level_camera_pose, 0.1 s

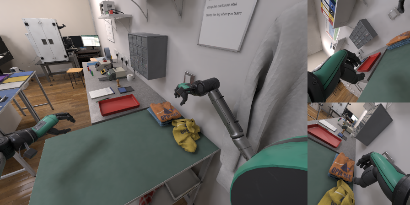R 141 347 578, -10 95 31, -30 -32 90, 40, tips 15 20 124, 21 74 125, 4 74 125, -12 75 122, -28 77 110. L -411 424 456, 29 71 64, -29 71 -64, 30, tips 15 -24 124, 21 -69 125, 4 -70 125, -12 -70 121, -27 -72 109. Base. Head -28 32. Camera 1487, 0 54 84, 100 0 0
R535587395490595531470468590040t500500500i500500500m500500500r500500500l500500500 L397606364529571564471571436030t500500500i500500500m500500500r500500500l500500500 B500500500 E500500

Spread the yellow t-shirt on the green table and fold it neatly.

R538589391495595529484470594039l500499500 L397606364529571564471571435030i500499500m500499500 E501500
